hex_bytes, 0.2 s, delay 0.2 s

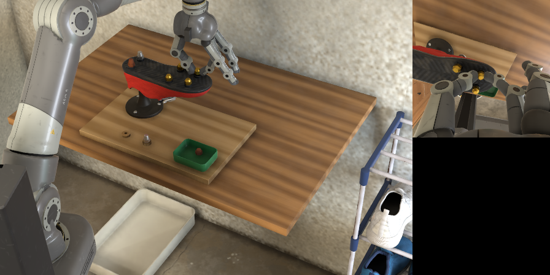R -58 1020 1518, 0 100 0, 95 0 -31, 10, tips 0 -18 174, 30 95 176, 0 14 176, -30 108 171. Camera 1211, -2 64 77, 100 3 0

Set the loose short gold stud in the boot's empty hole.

7FB8018018127F5D40FFF800800800800800800800800800800800800
